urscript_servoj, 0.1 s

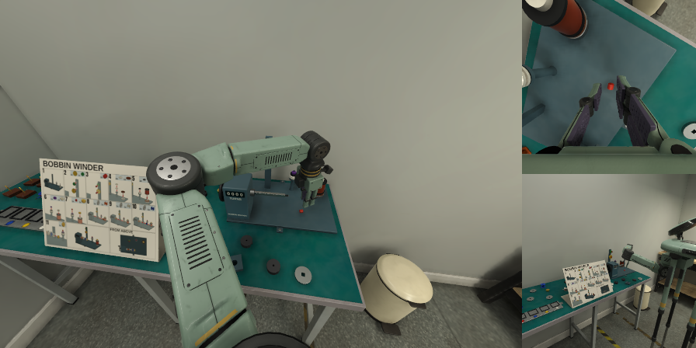R joints -45 107 89 104 78 79 3, 749 -92 87, 15 -7 -99, -88 -46 -10, 24. Torso joints 609. Base. Camera 243 12 555, 80 11 -58, 14 -99 0
servoj([-0.7792, 1.8742, 1.5465, 1.8071, 1.3661, 1.3805, 0.0600])
rq_move(203)
set_torso([0.609])
set_base([0.000, 0.000, 0.0000])

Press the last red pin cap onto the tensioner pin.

servoj([-0.7109, 1.8671, 1.5718, 1.7043, 1.3070, 1.4785, 0.2117])
